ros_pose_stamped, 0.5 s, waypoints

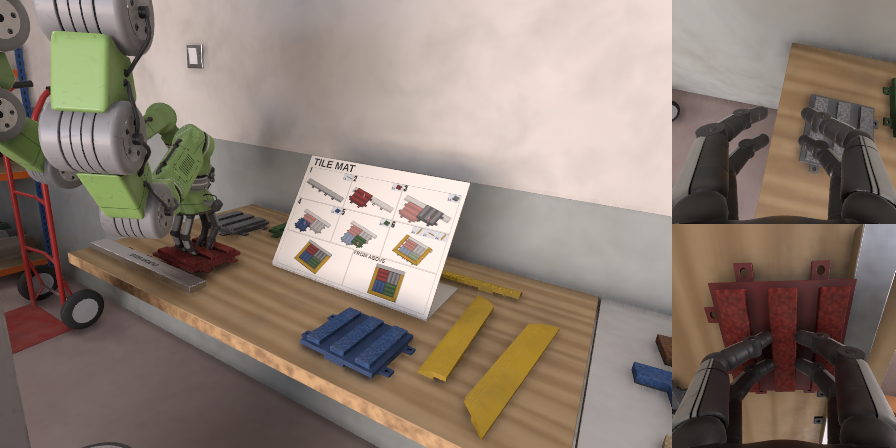R 387 10 822, -1 0 -100, -100 -1 1, 24, tips 18 -20 146, 18 20 146, -18 20 146, -18 -20 146. L 621 275 905, 58 8 -81, 18 -98 3, 36, tips 19 26 147, 18 -26 146, -18 -25 146, -18 26 146. Base. Camera -260 -822 1227, 80 52 -31, 56 -82 6
right_pose: {position: {x: 0.3865, y: 0.0101, z: 0.8215}, orientation: {x: 0.711, y: -0.704, z: -0.003, w: 0.002}}
right_gripper: {position: 0.0237}
right_thumb: {thumb_x: 0.0185, thumb_y: -0.0199, thumb_z: 0.1463}
right_index: {index_x: 0.0184, index_y: 0.0199, index_z: 0.1462}
right_middle: {middle_x: -0.0184, middle_y: 0.0198, middle_z: 0.1464}
right_ring: {ring_x: -0.0184, ring_y: -0.0199, ring_z: 0.1462}
left_pose: {position: {x: 0.6209, y: 0.2753, z: 0.9048}, orientation: {x: -0.946, y: -0.091, z: -0.309, w: 0.013}}
left_gripper: {position: 0.0362}
left_thumb: {thumb_x: 0.0185, thumb_y: 0.0262, thumb_z: 0.1468}
left_index: {index_x: 0.0184, index_y: -0.0260, index_z: 0.1463}
left_middle: {middle_x: -0.0184, middle_y: -0.0255, middle_z: 0.1462}
left_ring: {ring_x: -0.0184, ring_y: 0.0260, ring_z: 0.1464}
base: {forward: 0.0000, left: 0.0000, turn_left: 0.000}

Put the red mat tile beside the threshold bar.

right_pose: {position: {x: 0.3849, y: 0.0090, z: 0.8115}, orientation: {x: 0.710, y: -0.704, z: -0.003, w: 0.001}}
right_gripper: {position: 0.0091}
right_thumb: {thumb_x: 0.0185, thumb_y: -0.0084, thumb_z: 0.1423}
right_index: {index_x: 0.0184, index_y: 0.0039, index_z: 0.1404}
right_middle: {middle_x: -0.0184, middle_y: 0.0029, middle_z: 0.1406}
right_ring: {ring_x: -0.0184, ring_y: -0.0033, ring_z: 0.1403}
left_pose: {position: {x: 0.6201, y: 0.2755, z: 0.9052}, orientation: {x: -0.946, y: -0.091, z: -0.310, w: 0.013}}
left_gripper: {position: 0.0364}
left_thumb: {thumb_x: 0.0181, thumb_y: 0.0254, thumb_z: 0.1467}
left_index: {index_x: 0.0184, index_y: -0.0261, index_z: 0.1463}
left_middle: {middle_x: -0.0184, middle_y: -0.0256, middle_z: 0.1461}
left_ring: {ring_x: -0.0184, ring_y: 0.0266, ring_z: 0.1466}
base: {forward: 0.0000, left: 0.0002, turn_left: 0.000}
